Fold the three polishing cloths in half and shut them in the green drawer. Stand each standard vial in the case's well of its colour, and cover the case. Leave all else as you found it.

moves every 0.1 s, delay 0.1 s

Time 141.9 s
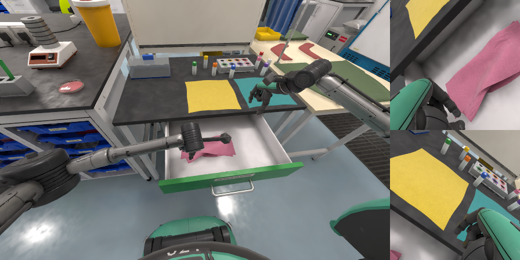C552 R563593354492600499482500598038t515510624i515583625m507543574r490540566l479539559e617560260 L496630310495597478513479403000t515464625i516443626m507457574r490460566l478461559e420577272 E492542

L500526500
L500519500
L500510500
hold
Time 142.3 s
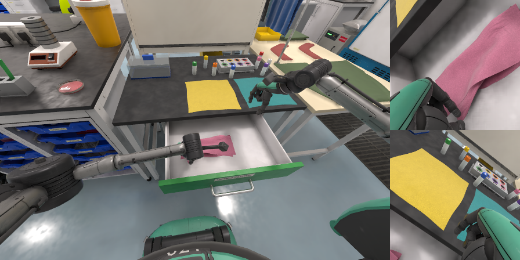C552 R563593354492600499482500598038t515510624i515583625m507543574r490540566l479539559e617560260 L496637311494597478513479403000t515464625i516443626m507457574r490460566l478461559e421580270 E492542

L500500500
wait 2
L500501500
L500502499
L500502499
L500501499
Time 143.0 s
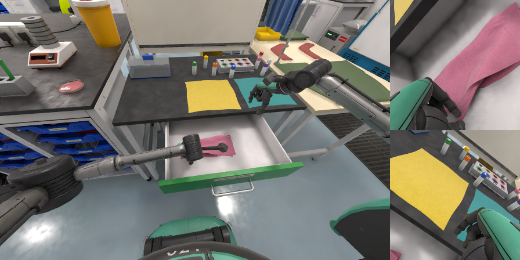C552 R563593354492600499482500598038t515510624i515583625m507543574r490540566l479539559e617560260 L496638310494597478513479403000t515464625i516443626m507457574r490460566l478461559e421580270 E492542

L499502500
L499502499
L499502499
L500502499
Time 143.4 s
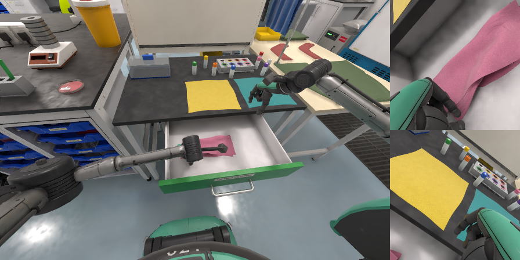C552 R563593354492600499482500598038t515510624i515583625m507543574r490540566l479539559e617560260 L496639310494597478513479403000t515464625i516443626m507457574r490460566l478461559e421580270 E492542

hold
L500502499i500499500
hold
hold
Li500498500
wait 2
Li500498501
hold
L499501499i499497501
L497501500499501501500
L495502500499501502500
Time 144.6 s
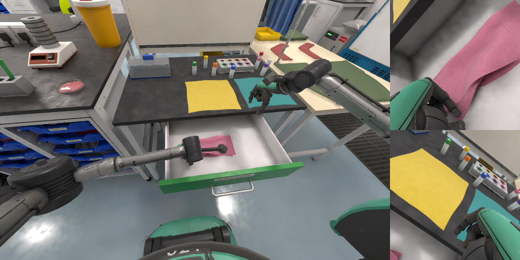C552 R563593355492600499482500598038t515510624i515583625m507543574r490540566l479539559e617560261 L496639310494597478513479403000t515464625i516443625m507456574r490460566l478461559e420580270 E492542

L494501500500501503500
L493501499500500504500
L492501500499500504500
L493501500499501503500
